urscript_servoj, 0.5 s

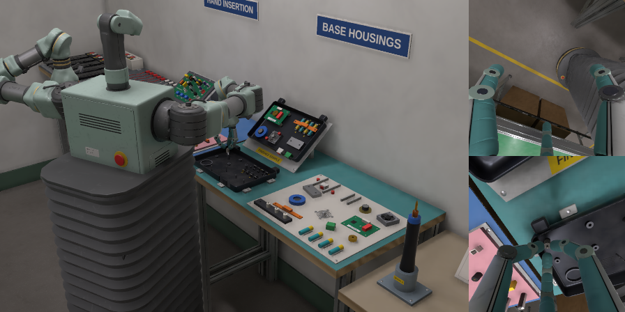R joints 84 4 -97 56 -121 95 14, 601 -14 823, 1 0 -100, -98 -17 -1, 13, tips 0 -13 145, 13 7 146, -12 8 145. L joints 113 97 -79 139 -127 151 -71, 219 422 1041, 0 0 -100, 56 -83 0, 142, tips 0 82 147, 71 -41 147, -71 -41 147. Torso joints 330. Base. Camera -1076 -988 1711, 78 44 -44, 48 -88 -2
servoj([1.4590, 0.0716, -1.6950, 0.9740, -2.1033, 1.6660, 0.2367]) # right
rq_move(233) # right
set_thumb([0.000, -0.013, 0.145]) # right
set_index([0.013, 0.007, 0.146]) # right
set_middle([-0.012, 0.008, 0.145]) # right
servoj([1.9793, 1.6879, -1.3775, 2.4187, -2.2233, 2.6331, -1.2454]) # left
rq_move(0) # left
set_thumb([0.000, 0.082, 0.147]) # left
set_index([0.071, -0.041, 0.147]) # left
set_middle([-0.071, -0.041, 0.147]) # left
set_torso([0.330])
set_base([0.000, 0.000, 0.0000])

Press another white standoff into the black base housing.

servoj([1.4746, 0.0834, -1.6943, 0.9982, -2.0992, 1.6799, 0.2418]) # right
rq_move(218) # right
set_thumb([0.000, -0.018, 0.147]) # right
set_index([0.016, 0.009, 0.146]) # right
set_middle([-0.016, 0.009, 0.146]) # right
set_base([0.000, 0.000, 0.0002])
